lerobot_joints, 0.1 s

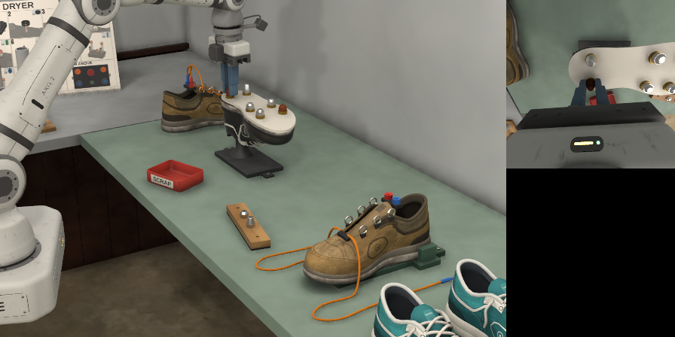R joints -37 36 67 0 76 -170, 568 383 179, 1 0 -100, 45 -89 0, 16. Torso joints 339. Camera 371 -1527 777, 12 91 -39, 99 -14 -1
{"j1.pos": -37.0, "j2.pos": 35.8, "j3.pos": 67.5, "j4.pos": -0.1, "j5.pos": 76.3, "j6.pos": -169.6, "grip.pos": 15, "t1.pos": 338.5}

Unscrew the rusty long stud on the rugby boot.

{"j1.pos": -37.1, "j2.pos": 35.6, "j3.pos": 67.6, "j4.pos": -0.1, "j5.pos": 76.5, "j6.pos": -167.2, "grip.pos": 0, "t1.pos": 338.7}
